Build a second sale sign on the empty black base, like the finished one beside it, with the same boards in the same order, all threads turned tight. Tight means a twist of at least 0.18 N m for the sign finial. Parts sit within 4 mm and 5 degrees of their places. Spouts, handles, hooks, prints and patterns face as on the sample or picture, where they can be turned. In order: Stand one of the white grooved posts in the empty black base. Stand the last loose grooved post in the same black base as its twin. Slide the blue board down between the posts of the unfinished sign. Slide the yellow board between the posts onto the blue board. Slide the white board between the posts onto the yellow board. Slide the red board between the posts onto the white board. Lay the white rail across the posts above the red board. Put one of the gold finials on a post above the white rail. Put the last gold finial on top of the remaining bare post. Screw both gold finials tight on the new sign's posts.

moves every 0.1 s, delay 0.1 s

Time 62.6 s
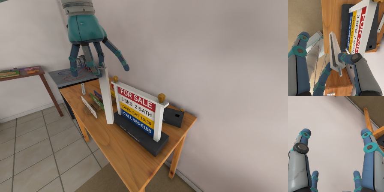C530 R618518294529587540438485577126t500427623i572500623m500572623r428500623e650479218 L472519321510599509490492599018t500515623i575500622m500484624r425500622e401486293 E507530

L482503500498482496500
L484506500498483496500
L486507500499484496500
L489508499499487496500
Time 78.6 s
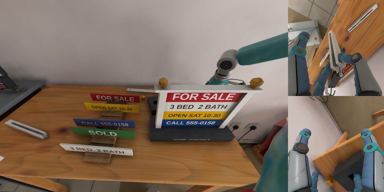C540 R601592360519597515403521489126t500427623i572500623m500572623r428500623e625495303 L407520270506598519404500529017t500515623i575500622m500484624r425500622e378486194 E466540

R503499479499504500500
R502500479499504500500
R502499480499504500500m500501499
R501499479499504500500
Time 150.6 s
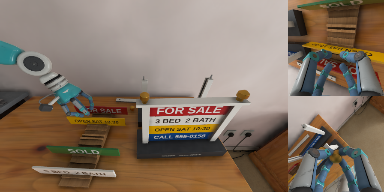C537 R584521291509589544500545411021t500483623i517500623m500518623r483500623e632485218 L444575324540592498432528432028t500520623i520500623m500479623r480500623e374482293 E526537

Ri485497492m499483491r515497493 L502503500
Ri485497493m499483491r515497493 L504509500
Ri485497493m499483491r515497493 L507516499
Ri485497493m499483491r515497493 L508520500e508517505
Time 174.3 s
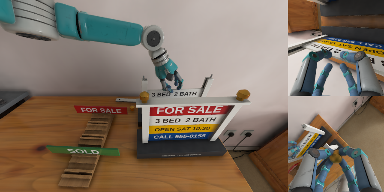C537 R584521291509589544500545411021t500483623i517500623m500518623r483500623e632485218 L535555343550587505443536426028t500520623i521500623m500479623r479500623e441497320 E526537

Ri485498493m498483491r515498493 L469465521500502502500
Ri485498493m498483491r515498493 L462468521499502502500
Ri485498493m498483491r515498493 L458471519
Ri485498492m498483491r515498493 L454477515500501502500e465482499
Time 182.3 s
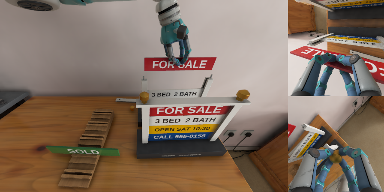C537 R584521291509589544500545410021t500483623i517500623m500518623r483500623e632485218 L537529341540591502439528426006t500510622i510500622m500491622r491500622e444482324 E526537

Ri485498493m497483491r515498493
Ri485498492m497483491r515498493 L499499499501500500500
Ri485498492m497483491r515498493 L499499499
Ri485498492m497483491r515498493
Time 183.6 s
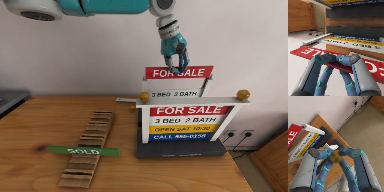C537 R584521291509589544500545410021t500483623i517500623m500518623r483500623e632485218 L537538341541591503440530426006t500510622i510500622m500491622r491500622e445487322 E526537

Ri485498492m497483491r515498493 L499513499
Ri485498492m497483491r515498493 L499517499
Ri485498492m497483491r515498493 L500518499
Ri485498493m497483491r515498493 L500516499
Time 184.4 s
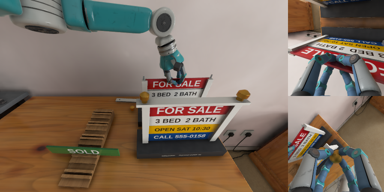C537 R584521291509589544500545410021t500483623i517500623m500518623r483500623e632485218 L537550341541591503440530426006t500510622i510500622m500491622r491500622e446493320 E526537

Ri485498492m497483491r515498493
Ri485498493m497483491r515498493
Ri485498493m497483491r515498493 Li478500486m500522485r522500486
Ri485498493m497483491r515498493
Ri485498492m497483491r515498493
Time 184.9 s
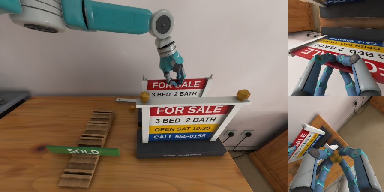C537 R584521291509589544500545411021t500483623i517500623m500518623r483500623e632485218 L537550341541591503440530426006t500510622i510500622m500491622r491500623e446493321 E526537

Ri485498492m497483491r515498493 Lt500493496i488500494m500512493r512500494
Ri485498492m497483491r515498493 L500498500t500499500i499500500m500501500r501500500
Ri485498493m497483491r515498493 Lt500501500i501500500m500499500r499500500
Ri485498493m497483491r515498493 Lt500502499i502500499m500498499r498500499
Ri485498493m497483491r515498493 Lt500503499i503500499m500497499r497500499
Ri485498492m497483491r515498493 Lt500505500i506500500m500494500r494500500
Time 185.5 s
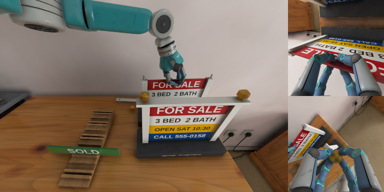C537 R584521291509589544500545411021t500483623i517500623m500518623r483500623e632485218 L537550341541591503440530426011t500513622i512500623m500488623r489500623e446493321 E526537

Ri485498492m497483491r515498493 Lt500506501i506500500m500493500r493500500
Ri485498492m497483491r515498493 Lt500504501m500495501
Ri485498493m497483491r515498493 L499495499t500508501i508500501m500491501r491500501
Ri485498493m497483491r515498493 L499489499t500515501i515500501m500484501r484500501
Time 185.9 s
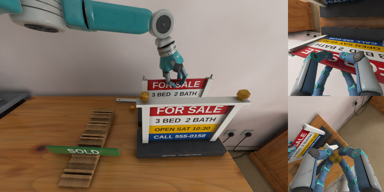C537 R584521291509589544500545411021t500483623i517500623m500518623r483500623e632485218 L537550341541591503440530426023t500519623i518500622m500482623r482500623e446493321 E526537

Ri485498493m497483491r515498493 L495482500t500518500i518500500m500482500r482500500
Ri485498493m497483491r515498493 L486476501500499501500i514500500
Ri485498492m497483491r515498493 L473474503499497502500
Ri485498492m497483491r515498493 L461476504499496503500
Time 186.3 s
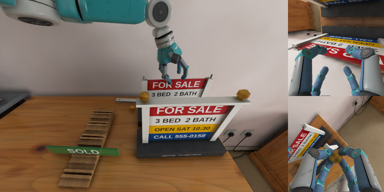C537 R584521291509589544500545411021t500483623i517500623m500518623r483500623e632485218 L531541342539592504441529425060t500537623i536500623m500464623r464500623e440488323 E526537

Ri485498492m497483491r515498493 L453479503499495504500
Ri485498493m497483491r515498493 L450482501499495504500
Ri485498493m497483491r515498493 L449484500499495504500
Ri485498493m497483491r515498493 L449486500499495504500
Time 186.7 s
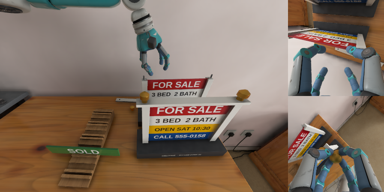C537 R584521291509589544500545410021t500483623i517500623m500518623r483500623e632485218 L510533343534594506445525420062t500538623i537500623m500463623r463500623e422482322 E526537

Ri485498493m497483491r515498493 L449488500499495504500e458483491
Ri485498493m497483491r515498493 L449489501499494504500e460481489
Ri485498492m497483491r515498493 L448490502499494504500
Ri485498492m497483491r515498493 L448491503499495504500
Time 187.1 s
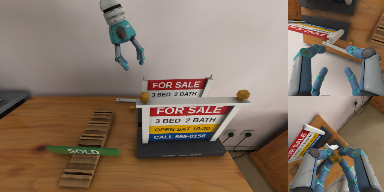C537 R584521291509589544500545410021t500483623i517500623m500518623r483500623e632485218 L488529344528596507451521415062t500538623i537500623m500463623r463500623e404475318 E526537

Ri485498492m497483491r515498493 L449491504499495504500
Ri485498493m497483491r515498493 L449492505499495504500
Ri485498493m497483491r515498493 L451493505499495503500
Ri485498493m497483491r515498493 L455495504499495503500
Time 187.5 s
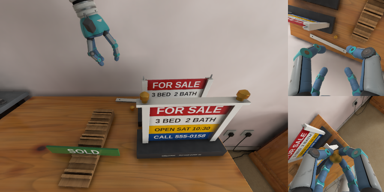C537 R584521291509589544500545410021t500483623i517500623m500518623r483500623e632485218 L466526346523597508457517412062t500538623i537500623m500463623r463500623e390468309 E526537

Ri485498493m497483491r515498493 L464497503500496503500
Ri485498493m497483491r515498493 L476498502500498502500
Ri485498493m497483491r515498493 L487499501500499501500
Ri485498492m497483491r515498493
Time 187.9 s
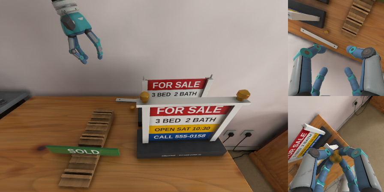C537 R584521291509589544500545411021t500483623i517500623m500518623r483500623e632485218 L455526347520598508460516410062t500538623i537500623m500463623r463500623e384464305 E526537

Ri485498492m497483491r515498493 L499499499
Ri485498492m497483491r515498493
Ri485498493m497483491r515498493
Ri485498493m497483491r515498493 B500500496
Ri485498493m497483491r515498493 B499500485
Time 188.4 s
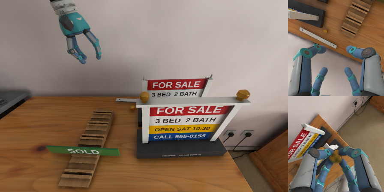C537 R584521291509589544500545411021t500483623i517500623m500518623r483500623e632485218 L454526347519598509460516410062t500538623i537500623m500463623r463500623e384464304 E526537

Ri485498493m497483491r515498493 B497500468
R500498497i485498493m497483491r515498493 L500498499 B496499452
Ri485498492m497483491r515498493 L501498499 B496498441
R501499500i485498492m497483491r515498493 B495496434
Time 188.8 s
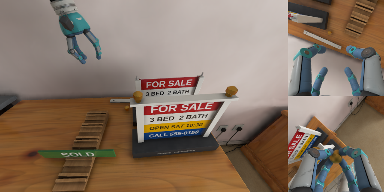C537 R584521291509589545500545411021t500483623i517500623m500518623r483500623e633485216 L454526348519598509460516410062t500538623i537500623m500463623r463500623e386464307 E526537

Ri485498492m497483491r515498493 B494495428
R500499499i485498493m497483491r515498493 B495494429
Ri486498493m497483491r515498493 B496491435
Ri486498493m497483491r515498493 L501499500 B496489446
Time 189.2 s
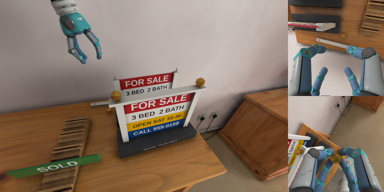C537 R585521291509589545500545411021t500483623i517500623m500518623r483500623e633485216 L455526348519598509460516410062t500538623i537500623m500463623r463500623e386464307 E526537

Ri485498493m497483491r515498493 B497488458
R499498500i485498493m497483491r515498493 B499486474
Ri485498493m497483491r515498493 L499499500
R499499501i485498493m497483491r515498493 L498499500
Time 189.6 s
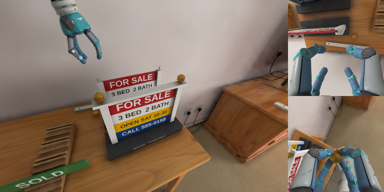C537 R585521291509589545500545411021t500483623i517500623m500518623r483500623e633485218 L455526348519598509460516410062t500538623i537500623m500463623r463500623e384464304 E526537

R498498500i485498493m497483491r515498493
Ri485498492m497483491r515498493
Ri485498492m497483491r515498493
Ri485498492m497483491r515498493
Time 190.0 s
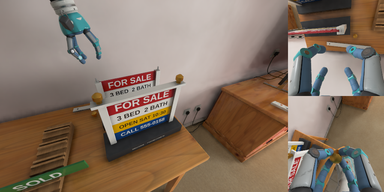C537 R584521291509589545500545411021t500483623i517500623m500518623r483500623e632485219 L454526348519598509460516410062t500538623i537500623m500463623r463500623e384464304 E526537

Ri486498493m497483491r515498493
Ri486498493m497483491r515498493
Ri486498493m497483491r515498493
Ri486498493m497483491r515498493 B500500500
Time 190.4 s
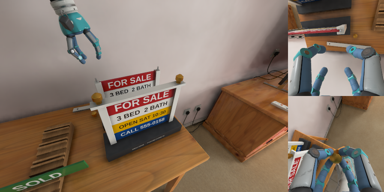C537 R584521291509589544500545411021t500483623i517500623m500518623r483500623e632485218 L454526348519598509460516410062t500538623i537500623m500463623r463500623e384464304 E526537

Ri486498493m497483491r515498493 L498502500
Ri486498493m497483491r515498493 L495507502
Ri486498493m497484491r515498493 L490516505
Ri486498493m497484491r515498493 L484525507499500501500
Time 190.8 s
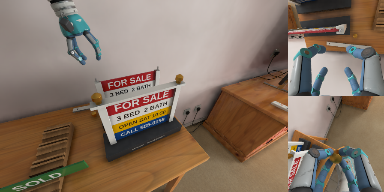C537 R584521291509589544500545410021t500483623i517500623m500518623r483500623e632485218 L453528348519598508460516410062t500538623i537500623m500463623r463500623e383464304 E526537

Ri486498493m497484491r515498493 L480535509499501503500
Ri486498493m497484492r515498493 L479541511499501504500
Ri486498493m497484492r515498493 L480545511498501505500
Ri486498493m497484492r515498493 L482546510498501506500
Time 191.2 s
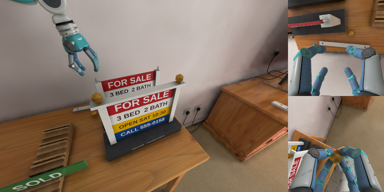C537 R584521291509589544500545411021t500483623i517500623m500518622r483500623e632485218 L446542352516599507459513410062t500538623i537500623m500463623r463500623e383470304 E526537

Ri486498493m497484492r515498493 L486547510498501505500
Ri486498493m497484492r515498493 L490548511499501505500
Ri486498493m497484492r515498493 L492549511499501505500
Ri486498493m497484492r515498493 L495548512498501505500e525529510
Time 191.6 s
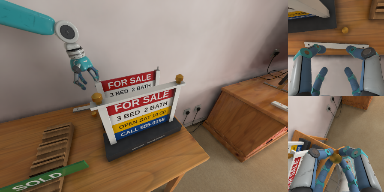C537 R584521291509589544500545411021t500483623i517500623m500518623r483500623e632485218 L439563357508600503457506410062t500538623i537500623m500463623r463500623e389482307 E526537

Ri486498493m497484492r515498493 L496546511498501505500
Ri486498493m497484492r515498493 L498541510499501504500
Ri486498493m497484492r515498493 L499532506
Ri486498493m497484492r515498493 L499520504
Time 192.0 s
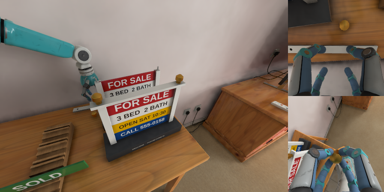C537 R584521291509589544500545411021t500483623i517500623m500518623r483500623e632485218 L437584362501600500455500411062t500538623i537500623m500463623r463500623e400495311 E526537

Ri486498493m497484492r515498493 L499510502501500501500
Ri486498493m497484492r515498493
Ri486498493m497484492r515498493
Ri486498493m497484492r515498493
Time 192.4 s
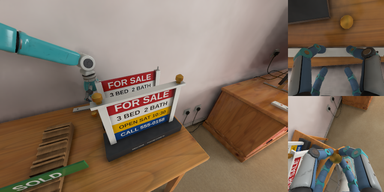C537 R584521291509589544500545411021t500483623i517500623m500518623r483500623e632485218 L437590364500600500455500411062t500538623i537500623m500463623r463500623e404499311 E526537

Ri486498493m497484492r515498493
Ri486498493m497484492r515498493 L500501500
Ri486498493m497484492r515498493 L501506500
Ri486498493m497484492r515498493 L502512500
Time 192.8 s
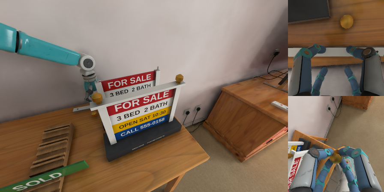C537 R584521291509589544500545411021t500483623i517500623m500518623r483500623e632485218 L437590364500600501455500411062t500538623i537500623m500463623r463500623e404499311 E526537

Ri486498493m497484492r515498493 L503518500499499500500
Rt499512494i486498493m497484492r515498493 L502518500
Ri486498493m497484492r515498493 L501514500
Ri486498493m497484492r515498493 L499508500
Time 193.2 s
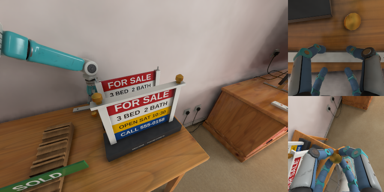C537 R584521291509589544500545410021t500483623i517500623m500518623r483500623e632485218 L438598364500600499456499410062t500538623i537500623m500463623r463500623e410506311 E526537

Ri486498493m497484492r515498493 L500505499
Ri486498493m497484492r515498493 L500502499
Ri486498493m497484492r515498493
Ri486498493m497484492r515498493
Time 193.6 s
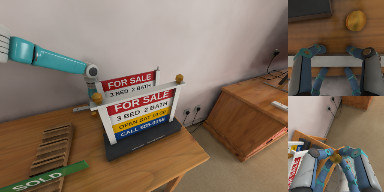C537 R584521291509589544500545411021t500483623i517500623m500518623r483500623e632485218 L438601364500600499456499410062t500538623i537500623m500463623r463500623e411507310 E526537

Ri486498493m497484492r515498493
Ri486498493m497484492r516498493 Li499500500m500501500
Ri486498493m497484492r516498493 Lt500495500i495500500m500505500r505500500
Ri486498493m497484492r516498493
Ri486498493m497484492r516498492 Lt500495500i495500500m500505500
